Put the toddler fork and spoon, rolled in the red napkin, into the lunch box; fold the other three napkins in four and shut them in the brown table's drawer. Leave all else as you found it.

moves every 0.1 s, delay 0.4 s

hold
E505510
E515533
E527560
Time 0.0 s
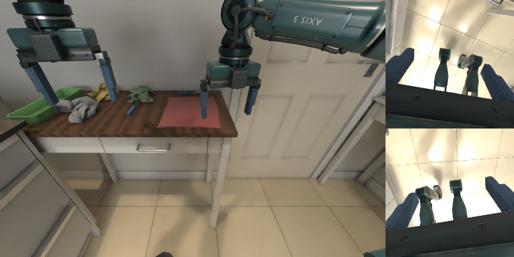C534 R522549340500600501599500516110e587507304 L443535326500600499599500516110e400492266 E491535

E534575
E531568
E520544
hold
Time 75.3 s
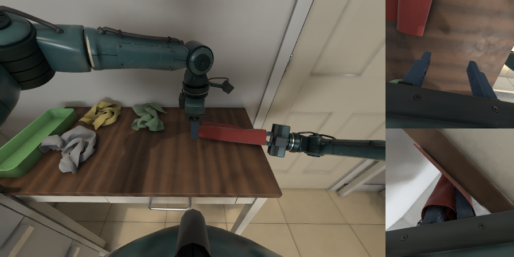C542 R550598353405505530487582444018e618546282 L503583340501600500491500400060e435515309 E500542

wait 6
R500500498499499500500 L503501499500501501503
R499500496499498500500 L507502499500501501504
R499500494500498501500 L510502499
R498500492500498501500 L512502498
R498499491500498500500 L514503497501501500500
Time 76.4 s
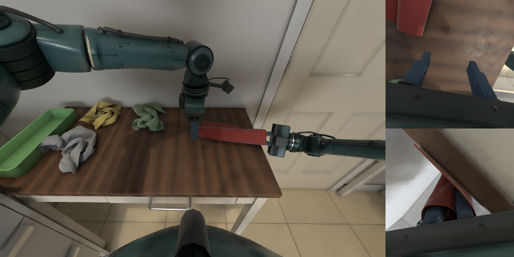C542 R550598353405505530487582444018e618546282 L503583340501600500491500400060e435515309 E500542

R498499490500498500500 L516504497501501500504e514500500
R498500489499497500500 L518505497e516501500
R498500489 L518504497e517503501
R497500488499498500500 L519504497500501500500e517505501
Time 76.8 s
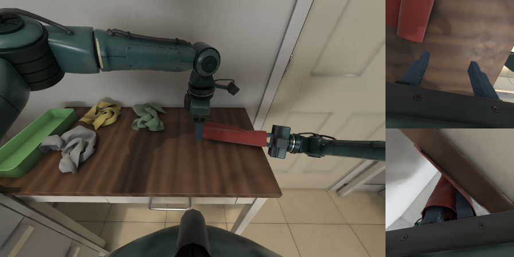C542 R549598351404505527488581443018e619546282 L507584339500600500490499400064e439516309 E500542

R497500487500498500500 L520505496500501500504e518504500
R498500487500497500500 L521505496500501500500e519504499
R498500488 L520505497e520505499
R498500488499498501500 L519504497e518504498
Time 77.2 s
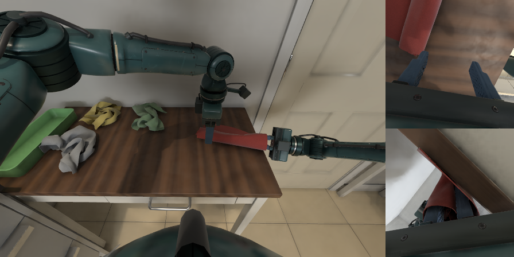C542 R549598346403506524490581442018e620545280 L514585338499600500490500401068e446516309 E500542

R498500488499498501500 L519504497500501500504
R497500489500497500500 L518504497
R498500490500497500500 L517504497
R498500491 L515503498501501499500
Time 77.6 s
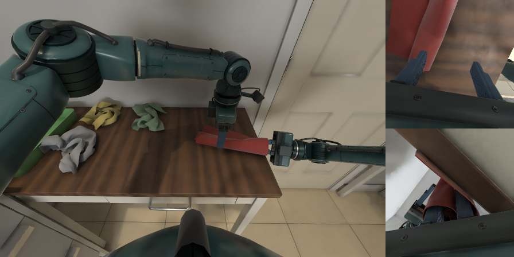C542 R547598341402506521492581441018e622544278 L523588336499600500488500401072e454519309 E500542

R499500492499498500500 L513503498501501499504
R499500493 L510503498500501500500
R499500495500498500500 L508502499
R499500497 L504501500
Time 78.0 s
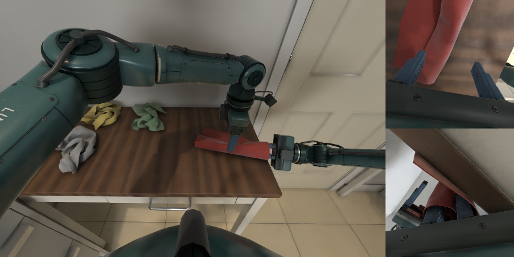C542 R546598336402505517494580441018e623544276 L531589335499600500487500401076e462521308 E500542

hold
L500500500
hold
hold
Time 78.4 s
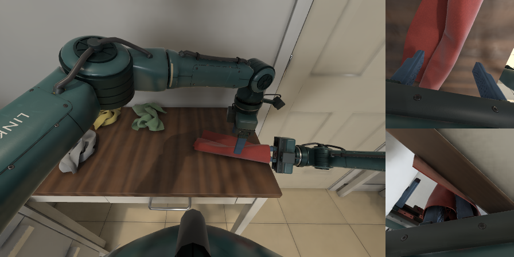C542 R546598333401505515495580440018e623544275 L536590334499600500486500401080e466523307 E500542

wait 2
L500497499506501499497
R500499500 L501494498512502498500
R500498500 L501491497514502497500e491477496
R500497500e499496502 L501489496514501497495
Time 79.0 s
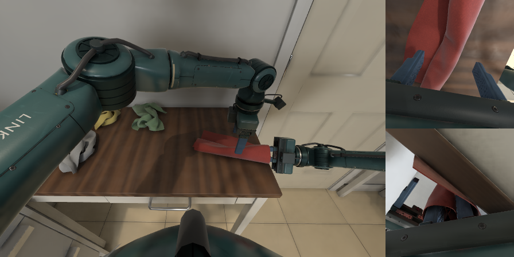C542 R546598333401505514496580440018e623544275 L536590334500600500486500401080e467523307 E500542

R500497500 L501488495514501498500
R500497500 L501488494514502498500
R500498500 L501490494514502497500
R500497500 L500492495513502497497
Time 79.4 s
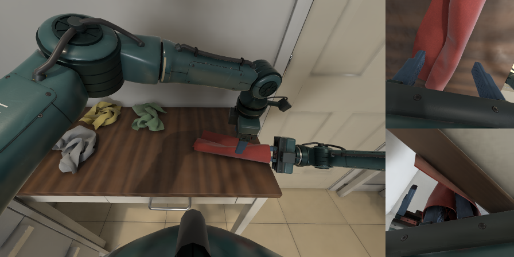C542 R546598333401505514496580440018e623544275 L536587333503598517484517403073e464517307 E500542

R500496500 L500497496513501498500
R500494500 L500502497514500498500
R500493500 L499506497514500497500
R500492500 L497508497514500497496
